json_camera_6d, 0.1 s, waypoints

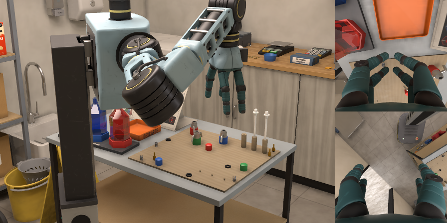R 136 -28 1144, 1 94 33, -25 -32 92, 112, tips 19 -66 131, 19 66 131, -19 66 131, -19 -66 131. L -79 19 2110, 1 95 33, 71 -24 66, 10, tips 18 14 131, 19 -12 131, -19 -12 131, -19 12 131. Base. Camera 839, -1 -94 -33
{"right": {"position": [0.136, -0.028, 1.144], "rotation": [-0.969, 0.091, -0.230, -0.247, -0.319, 0.915], "gripper": 0.112, "thumb": [0.019, -0.066, 0.131], "index": [0.019, 0.066, 0.131], "middle": [-0.019, 0.066, 0.131], "ring": [-0.019, -0.066, 0.131]}, "left": {"position": [-0.079, 0.019, 2.110], "rotation": [-0.707, -0.221, 0.672, 0.707, -0.240, 0.665], "gripper": 0.010, "thumb": [0.018, 0.014, 0.131], "index": [0.019, -0.012, 0.131], "middle": [-0.019, -0.012, 0.131], "ring": [-0.019, 0.012, 0.131]}, "base": [0.000, 0.000, 0.000]}

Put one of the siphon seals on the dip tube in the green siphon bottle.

{"right": {"position": [0.136, -0.028, 1.144], "rotation": [-0.969, 0.091, -0.229, -0.247, -0.319, 0.915], "gripper": 0.112, "thumb": [0.019, -0.066, 0.131], "index": [0.019, 0.066, 0.131], "middle": [-0.019, 0.066, 0.131], "ring": [-0.019, -0.066, 0.131]}, "left": {"position": [-0.036, 0.035, 2.130], "rotation": [-0.628, -0.249, 0.737, 0.778, -0.219, 0.589], "gripper": 0.033, "thumb": [0.018, 0.025, 0.131], "index": [0.019, -0.024, 0.131], "middle": [-0.019, -0.025, 0.131], "ring": [-0.019, 0.025, 0.131]}, "base": [0.000, 0.001, 0.000]}
